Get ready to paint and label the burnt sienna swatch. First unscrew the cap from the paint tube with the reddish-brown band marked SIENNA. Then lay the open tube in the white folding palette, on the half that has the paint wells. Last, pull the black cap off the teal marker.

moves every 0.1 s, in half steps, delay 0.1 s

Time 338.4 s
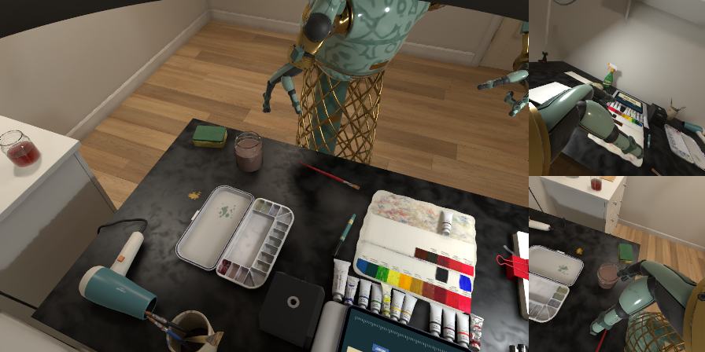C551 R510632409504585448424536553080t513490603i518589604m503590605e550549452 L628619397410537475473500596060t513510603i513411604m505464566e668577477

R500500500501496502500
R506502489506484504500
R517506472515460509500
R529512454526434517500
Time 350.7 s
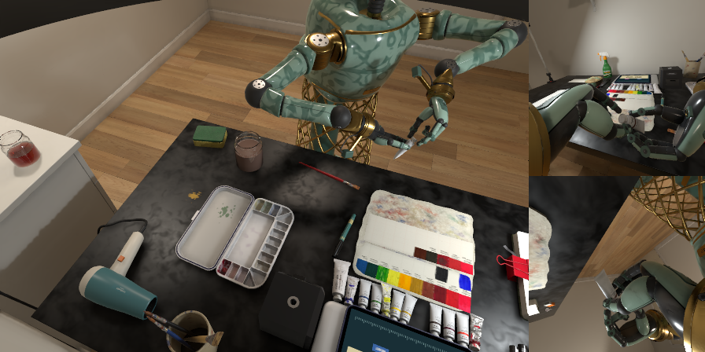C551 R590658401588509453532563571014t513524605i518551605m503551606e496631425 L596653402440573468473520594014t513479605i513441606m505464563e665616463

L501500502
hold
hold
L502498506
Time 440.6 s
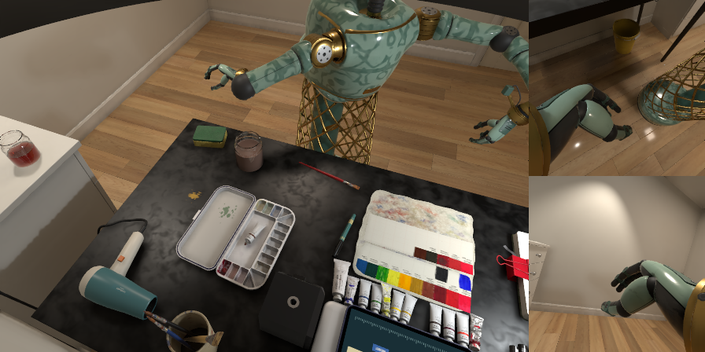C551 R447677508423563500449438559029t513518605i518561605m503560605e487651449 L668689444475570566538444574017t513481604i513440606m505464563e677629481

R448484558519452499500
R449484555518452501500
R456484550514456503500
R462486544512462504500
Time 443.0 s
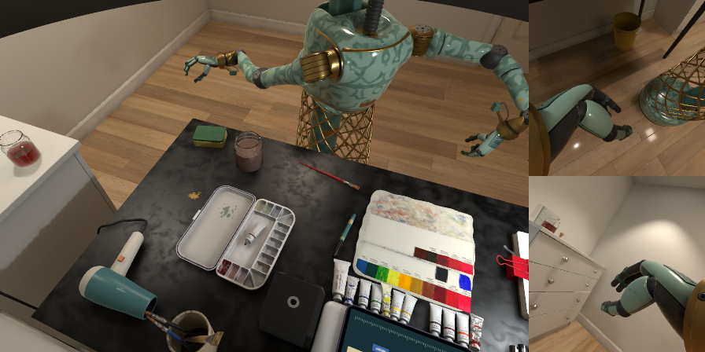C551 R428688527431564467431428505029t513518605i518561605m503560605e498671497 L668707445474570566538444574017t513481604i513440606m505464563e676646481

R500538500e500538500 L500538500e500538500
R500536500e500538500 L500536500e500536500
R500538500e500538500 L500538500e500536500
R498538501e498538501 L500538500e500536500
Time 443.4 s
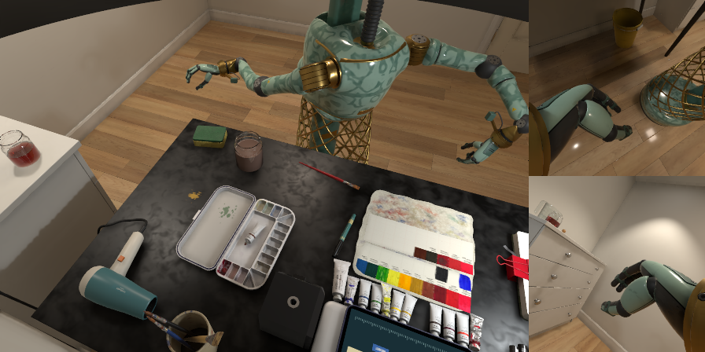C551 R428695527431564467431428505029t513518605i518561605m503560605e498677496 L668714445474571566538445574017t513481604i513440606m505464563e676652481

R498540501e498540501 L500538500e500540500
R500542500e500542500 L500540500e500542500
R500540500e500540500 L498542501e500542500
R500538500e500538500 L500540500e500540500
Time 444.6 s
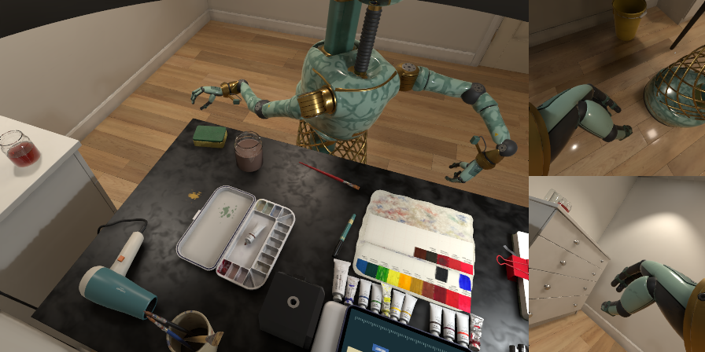C551 R428721527431564466431428505029t513518605i518561605m503560605e498705496 L668741444475571566538445574017t513481604i513440606m505464563e676680481

R500540500e501538502 L500540500e500538500
R498536501e500536500 L500536500e500536500
R498536501e498536501 L500536500e500536500
R500542500e500538500 L500540500e500540500
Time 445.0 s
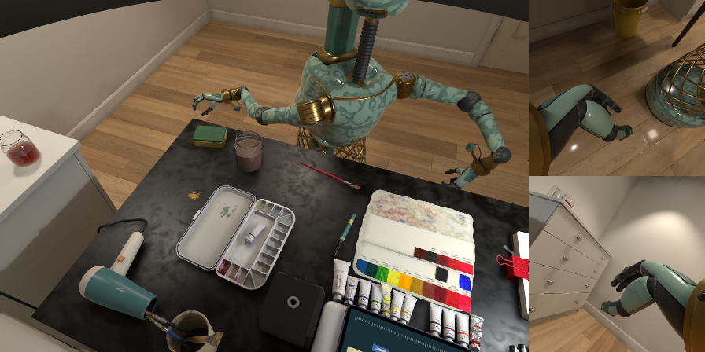C551 R428729527431564467431428505029t513518605i518561605m503560605e498711496 L668748444475571566538445574017t513481604i513440606m505464563e676686481

R500540500e500540500 L498538501e500538500
R500540500e500540500 L500540500e500538500
R500538500e500540500 L500540500e500540500
R500540500e500540500 L500540500e500540500
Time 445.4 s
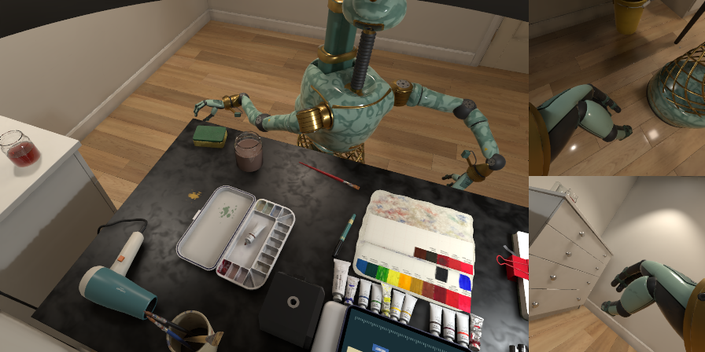C551 R428737527431564467431428505029t513518605i518561605m503560605e498719497 L668757445475571566538444574017t513481604i513440606m505464563e676695481

R500540500e500540500 L501538502e500540500
R500540500e500538500 L500540500e500540500
R500538500e500536500 L500538500e500538500
R500538500e500536500 L500536500e500536500
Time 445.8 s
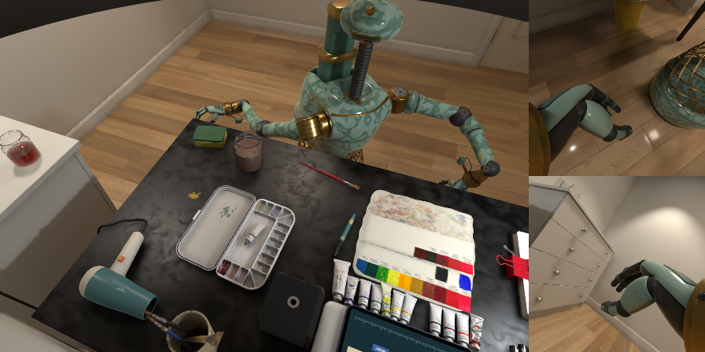C551 R428746527431564467431428506029t513518605i518561605m503560605e498728496 L668765445474571566538445574017t513481604i513440606m505464563e676703481

R500538500e500536500 L500538500e500536500
R500534500e498536501 L500536500e500536500
R500536500e500536500 L500536500e500536500
R500536500e500536500 L500534500e500534500
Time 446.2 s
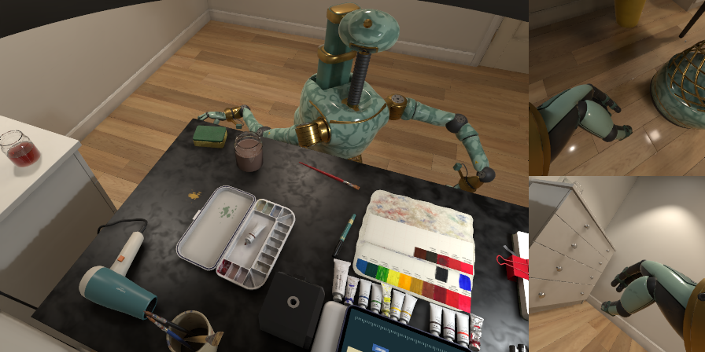C551 R428754527431564467431428505029t513518605i518561605m503560605e498736496 L668773445475571566538445574017t513481604i513440606m505464563e676711481

R500536500e500536500 L500536500e500534500
R500538500e500536500 L500536500e500536500
R500536500e498536501 L500536500e500536500
R501536502e498536501 L498536501e500536500
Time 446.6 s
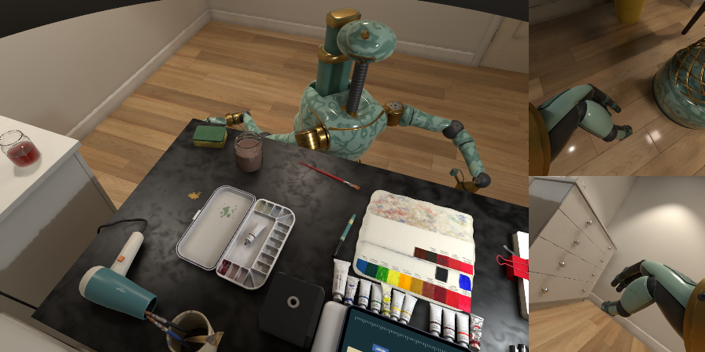C551 R428762527431564467431428506029t513518605i518561605m503560605e498744496 L668781445475571566538445574017t513481604i513440606m505464563e676719481

R498534501e498538501 L500534500e501536502
R498530501e497540499 L500530500e501536502
R500524500e497532497 L500524500e501528502
R500516500e499518498 L500516500e501518502
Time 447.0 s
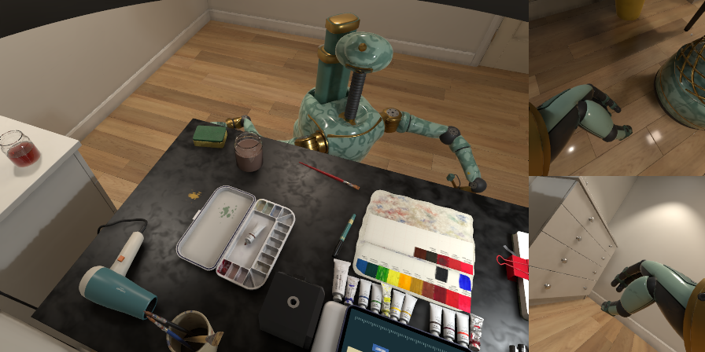C551 R428769527431564467430428506029t513518605i518561605m503560605e497754496 L668788445475571566538444574017t513481604i513440606m505464563e676728481

R500510500e500508500 L500508500e500510500
hold
hold
hold
hold
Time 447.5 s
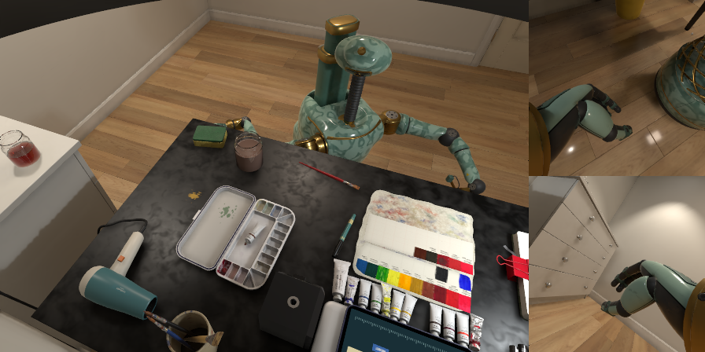C551 R428770527431564467431428505029t513518605i518561605m503560605e497755496 L668789445474571566538445574017t513481604i513440606m505464563e676729481

Rt500498500i499502501m500498499
Rt500490501i498511502m500488492
Rt500480500i497519501m501479478
Rt500475499i496522499m502480468
Rt500479498i496518497m502488470
Rm501496481
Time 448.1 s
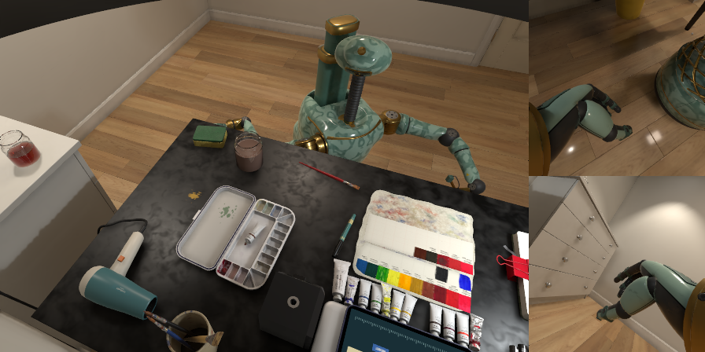C551 R428770527431564467430428506045t512502606i515578607m504540585e497755496 L668789445475571566538445574017t513481604i513440606m505464563e676729481

Ri499505498m500498491
Rm500499495
Rm500500496
hold
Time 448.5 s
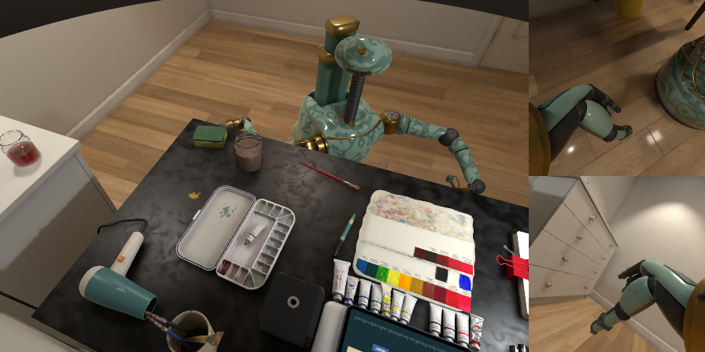C551 R428770527431564467430428506059t513490603i513587605m505536565e497755496 L668789445475571566538445574017t513481604i513440606m505464563e676730481

hold
Ri500503499
hold
hold
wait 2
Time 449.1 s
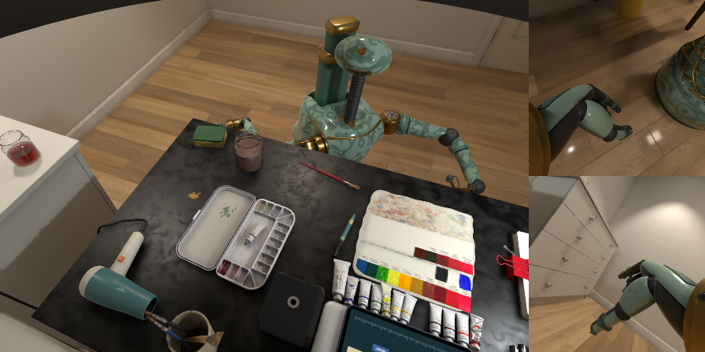C551 R428770527431564467431428506060t512489603i513588604m505536563e497755496 L668789445475571566538445574017t513481604i513440606m505464563e676730481

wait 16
R503512492t500511501i500493501
R510528481499502498500t500517501i500488501
R520550464494508491500i500488501
R529570445487514484500t500512500i500492499
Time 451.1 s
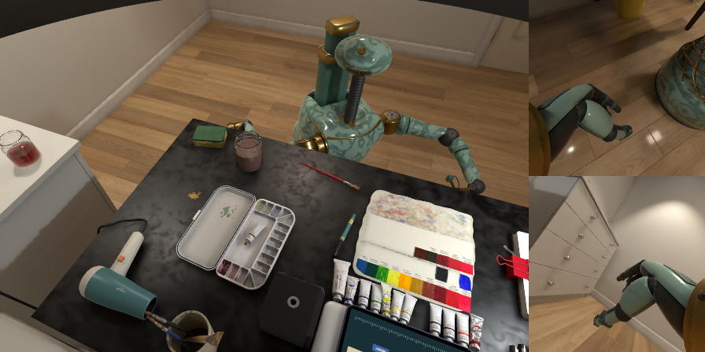C551 R430774525431565467430429507044t513501604i513579606m505536563e497757493 L668789445475571566538445574017t513481604i513440606m505464563e676730481

R536578436484518481500t500514500i500492499
R538576435485520480500t500514500i500490500
R540574434485518480500t500511500i500488500
R539576432486518482500t500502500i500488500e516518412
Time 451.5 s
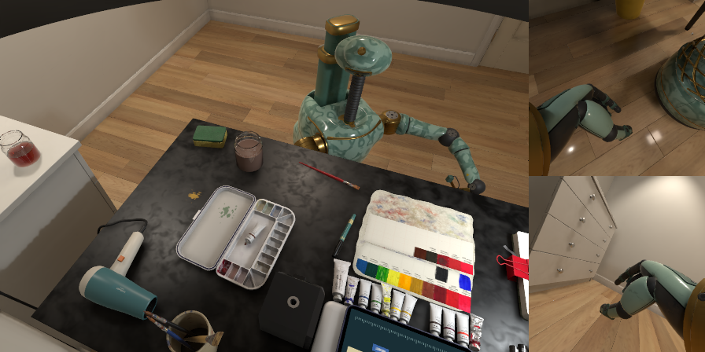C551 R438791511436571469423441525023t513516604i513568605m505536563e497767473 L668789445475571566538444574017t513481604i513440606m505464563e676730481

R539576432486518482500t500501500i500495500e522514416
R539574432486518482500t500499500e517502420
R539574430488520481500t500505499i500496499m500500499e510488425
R539574430488520481500t500502500i500498500m500501500e509480432
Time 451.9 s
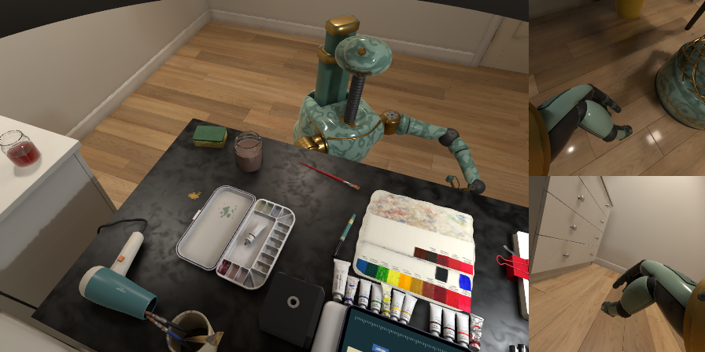C551 R448809494442577472421457544017t513519604i513560605m505536562e501768450 L668789444475570566538444574017t513481604i513440606m505464563e676729481

R536574429488520481500t500502500i500496500m500500499e508478441
R536574429488520481500t501505499i501494499m500500498e507478448
R535574427488520481500t500502500i500498500m500500501e508480456
R532572429489522483500t500499500i500502500m500500501e509482464
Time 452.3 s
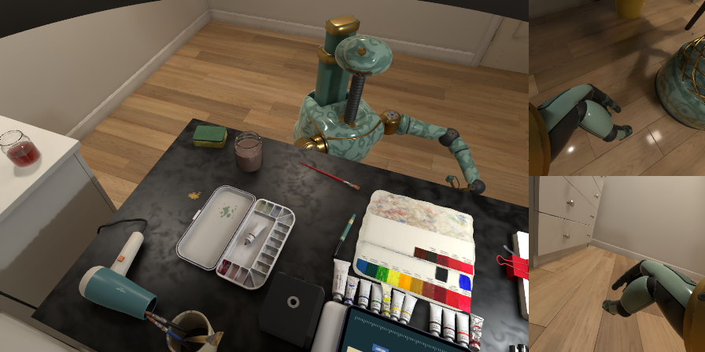C551 R455823480448581473424470557011t513522604i513555605m505536561e502765440 L668789444475570566538444574017t513481604i513440606m505464563e677729481

R528570430489522483500e510486472
R523564435490520485500e509490479
R514550449493514488500
R506532467496508491500
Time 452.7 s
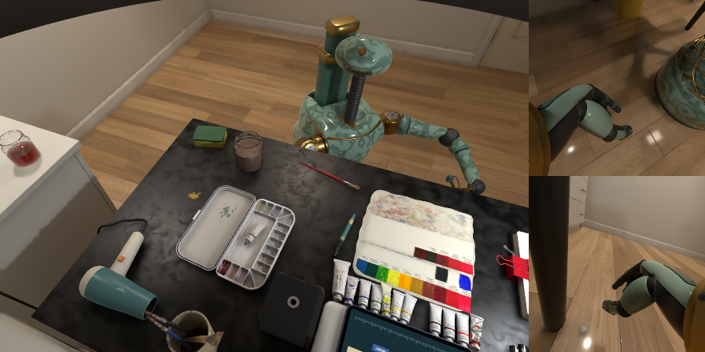C551 R461838465453585475431483571014t513521604i513558605m505537562e504762434 L668789444475570566538444574017t513481604i513440606m505464563e677729481

R504516483498504494500
R502506495
hold
hold
hold
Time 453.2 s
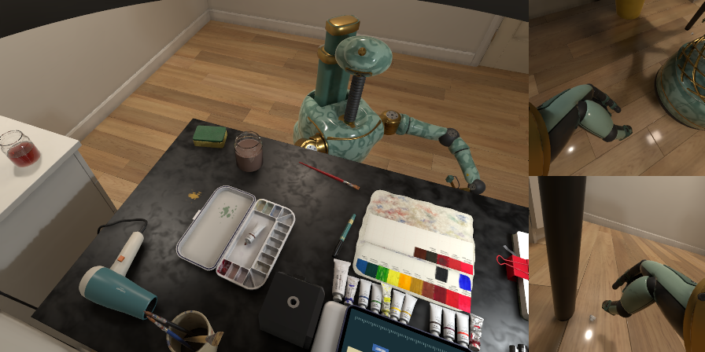C551 R462841462455586475433486573014t513520604i513558605m505537562e505762433 L668789444475571566538444574017t513481604i513440606m505464563e677729481

hold
R498500501
R496500500
hold
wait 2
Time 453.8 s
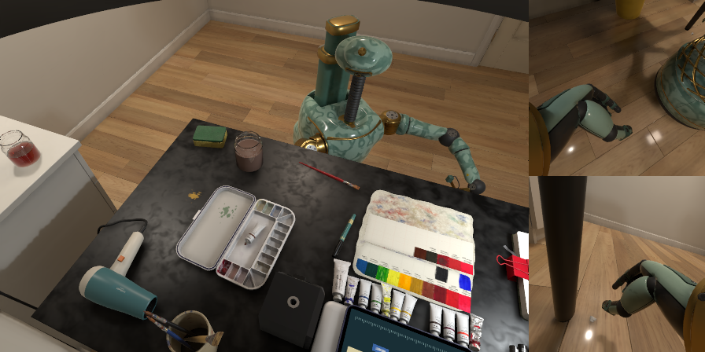C551 R461841462455586475433486573014t513520604i513558605m505537562e505762433 L668789444475571566538444574017t513481604i513440606m505464563e677729481

R500506500 L499506503
R500518500e502518499 L499518503e499518498
R500534500e500534500 L500534500e498536496
R500546500e503546501 L500546500e498544494
R500550500e506550504 L501550502e498546494
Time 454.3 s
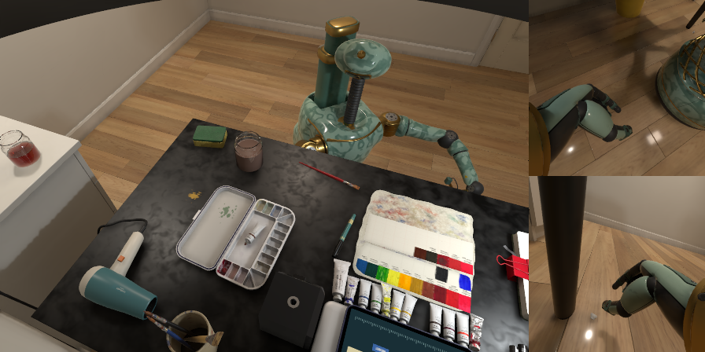C551 R461846462455586475433486573014t513520604i513558605m505537562e506768433 L668795444475570566538444574017t513481604i513440606m505464563e676736481

R500544500e503544501 L500544500e498542496
R500536500e497536499 L498536501e499540498
R500524500e491526495 L498522501e501532502
hold
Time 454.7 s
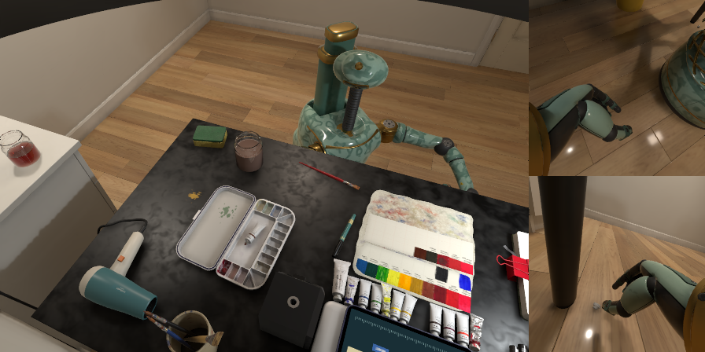C551 R461856462455586475433486573014t513520604i513558605m505537562e505776433 L668804444475570566538444574017t513481604i513440606m505464563e676744481

hold
hold
hold
hold
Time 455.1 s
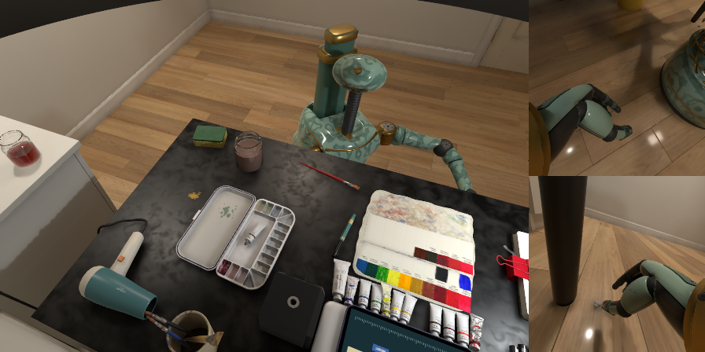C551 R461856462455586475433486573014t513520604i513558605m505537562e505776433 L668804444475570566538444574017t513481604i513440606m505464563e677744481

R497510499
R495522498
R494528496498500501500
R494528496497500499500
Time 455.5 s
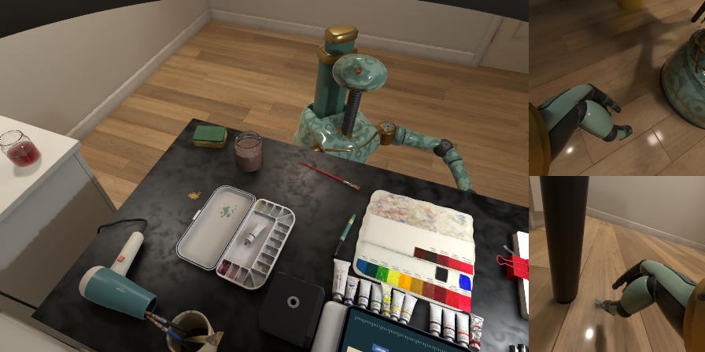C551 R460859461455586475433486573014t513520604i513558605m505537562e506778434 L668804444475570566538444574017t513481604i513440606m505464563e677744481

R491528493
R488528492
R489524494
R490518496
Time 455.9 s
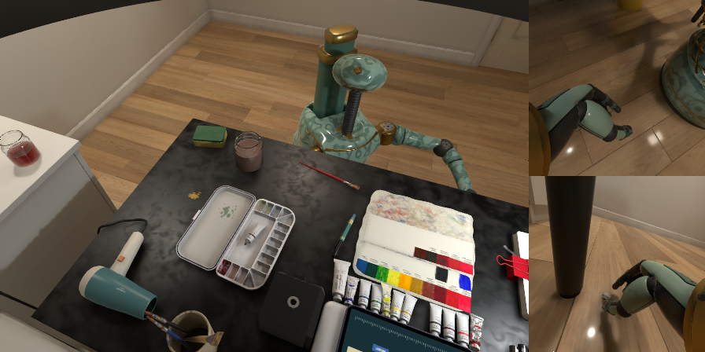C551 R458865460456586474433487573014t513520604i513558605m505537562e509783438 L668804444475571566538444574017t513481604i513440606m505464563e677744481

R494512496
R497508497498502501500
hold
hold
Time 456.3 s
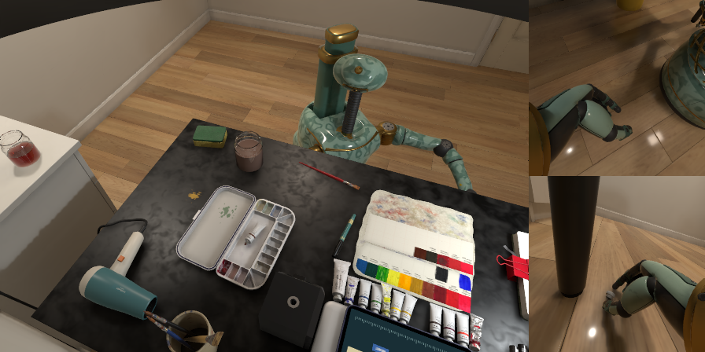C551 R457867459455585474433488574014t512521604i513558605m505537562e509785441 L668804445474571566538445574017t513481604i513440606m505464563e677744481

Rt501499501
hold
R497504499501500497500
R495504498498500490500
R495504498496500484500
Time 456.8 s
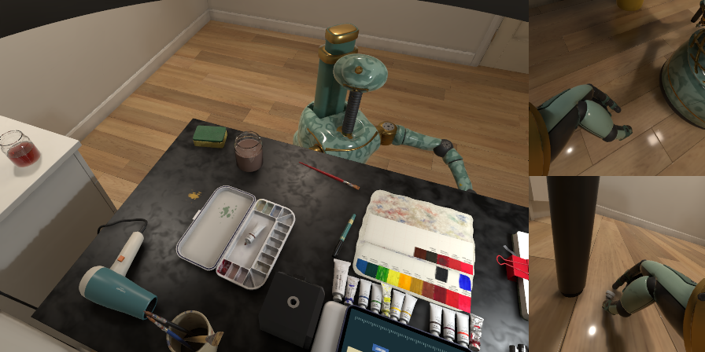C551 R457867459457586474433489573013t513521604i513558605m505537562e509785441 L668804445474570566538445574017t513481604i513440606m505464563e677744481

R497502499497500488500t500498501
hold
hold
hold
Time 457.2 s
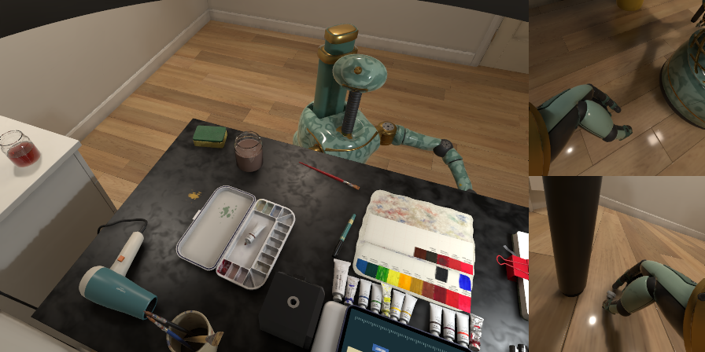C551 R457867459463589472432495574013t512522605i513558605m505537562e507783440 L668804444474571566538445574017t513481604i513440606m505464563e677744481

Rt500504500i499496500
Rt500505500
Ri500495500
Rt500506500i500495500
Rt500506500i500495500
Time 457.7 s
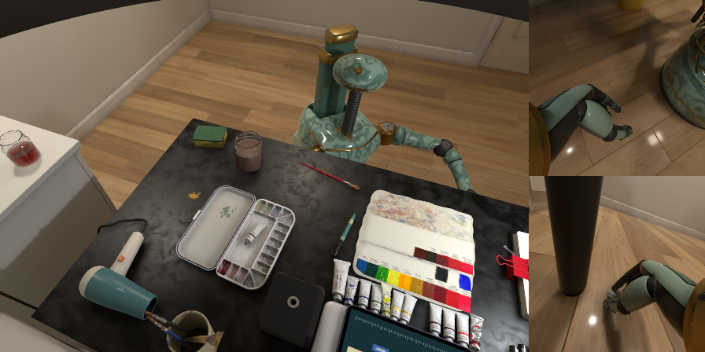C551 R457867459463589472432495573009t512524605i513554605m505537562e507783439 L668804445474571566538445574017t513481604i513440606m505464563e677744481

Rt500507499i500495500
Rt500508499i501495500 L500500500
Rt500507499i501495500
Rt499504500i500498500
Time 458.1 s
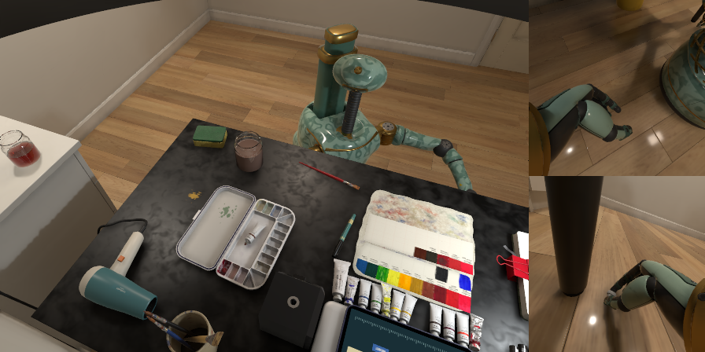C551 R457867459463589472432495574002t513529605i513549606m505537562e507783439 L668804444474571566538444574017t513481604i513440606m505464563e677744481

Rt500504498i501495498
R500500500t500508497i501492497m500500497
Ri501492497
Rt500505498i501495498
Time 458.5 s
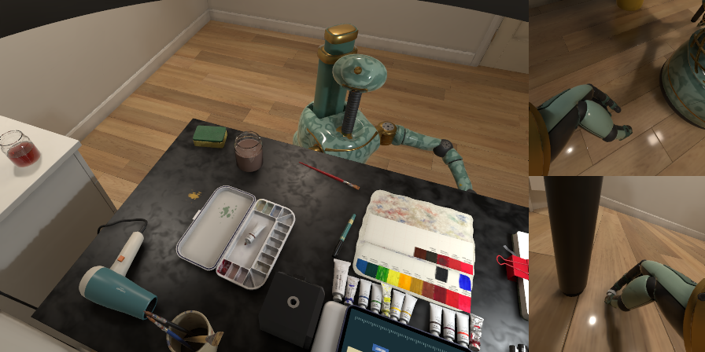C551 R457867459463589472432495574000t513531604i513547605m505537560e507783439 L668804444475570566538444574017t513481604i513440606m505464563e676744481

Rt500503499i500497499m500500497
hold
hold
hold
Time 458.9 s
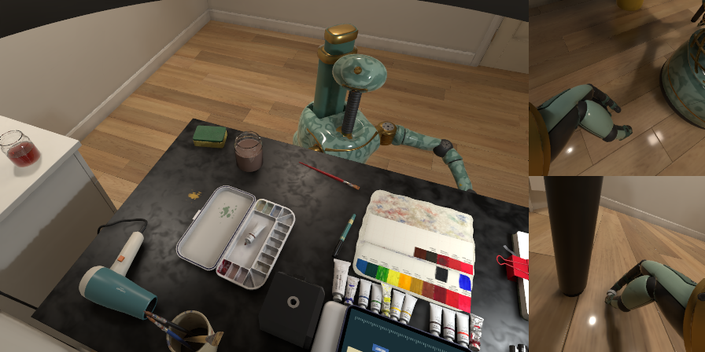C551 R457867459463589472432495574000t513530604i513548605m505537558e507783439 L668804444475571566538444574017t513481604i513440606m505464563e677744481

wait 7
R502502499
hold
hold
R500500500
R500490500e494486500 L499490503e499492498
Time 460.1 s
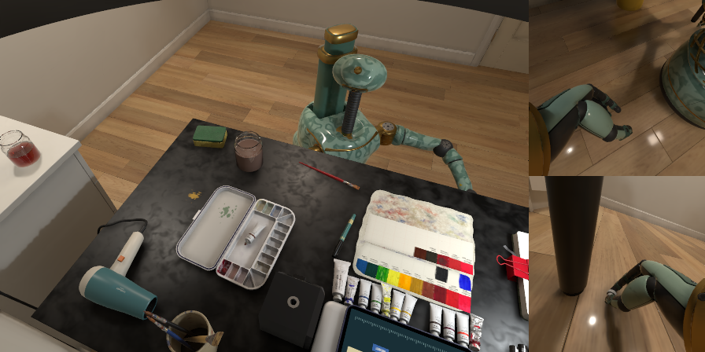C551 R457867459463589472432495574000t513530604i513548605m505537557e507783439 L668804444475571566538444574017t513481604i513440606m505464563e677744481

R500474500e494470500 L499474503e499474498
R498458501e497458497 L500458500e499462498
R500450500e497452493 L500450500e499458498
R500452500e497452493 L501454502e499458498
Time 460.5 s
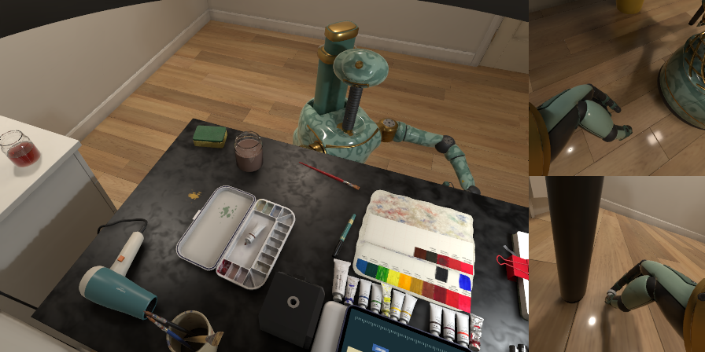C551 R457860459463589472432495574000t513530604i513548605m505537557e506777439 L668797444475571566538444574017t513481604i513440606m505464563e677739482

R500458500e498458496 L499460503e499460498
R500468500e504468505 L498468501e498466496
R500484500e509482511 L500484500e498478494
hold
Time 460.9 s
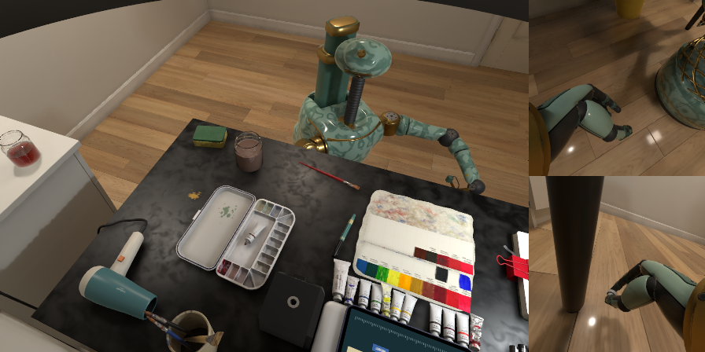C551 R457852459463589472432495574000t513530604i513548605m505537557e506768438 L668789444475571566538444574017t513481604i513440606m505464563e677730482

hold
hold
hold
R497490514t501503500
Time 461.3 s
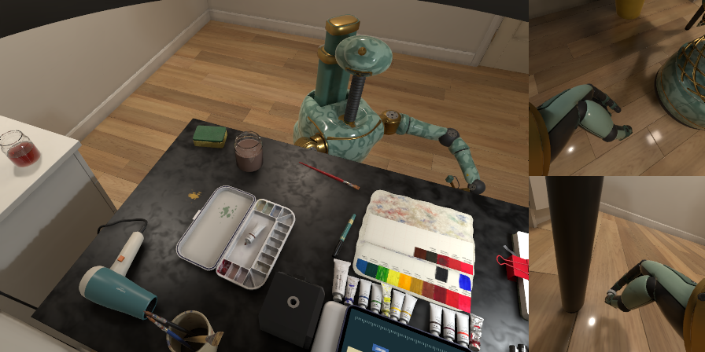C551 R457852459463589472432495574000t513530604i513548605m505537557e506767440 L668789444475570566538444574017t513481604i513440606m505464563e676729481

R493478531
R486460555502492506500
R480446573505484513500
R476438579507482517500
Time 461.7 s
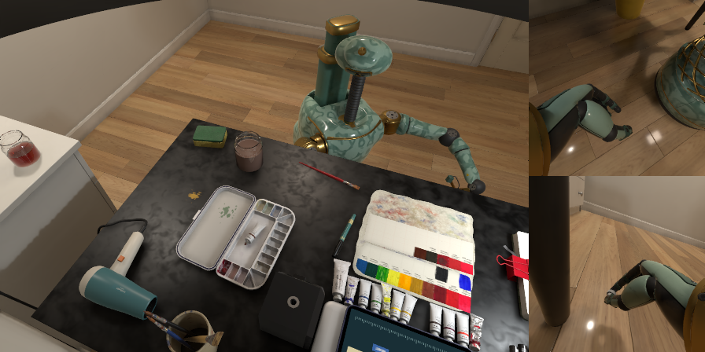C551 R454844470461588472428491569000t513530605i513548605m505537557e503766441 L668789444475571566538444574017t513481604i513440606m505464563e677729481

R473434578507482517500e482502529
R471430577508480519500e482504535
R470430575508480519500
R471430572509482518500
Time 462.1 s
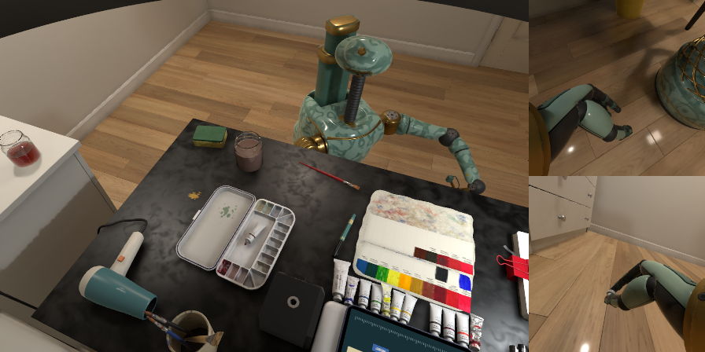C551 R449831485455584470422479559000t513530605i513548605m505537557e500766446 L668789445475571566538444574017t513481604i513440606m505464563e677729481

R469428573510482520500
R470428570510480520500
R470426568510480520500t501504498i501496498
R469426567511482521500i501496499m500500499
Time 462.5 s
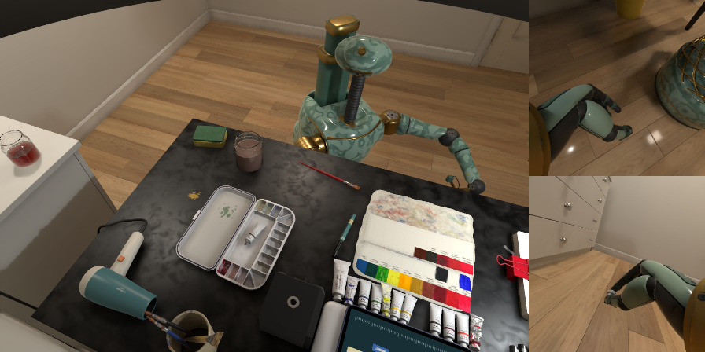C551 R442815500448580469418464544000t513530605i513548605m505537557e500769457 L668789445474571566538444574017t513481604i513440606m505464563e677729481

R471424566511482521500
R470422564513482521500
R471420561513482523500t500503500
R472418559513484523500
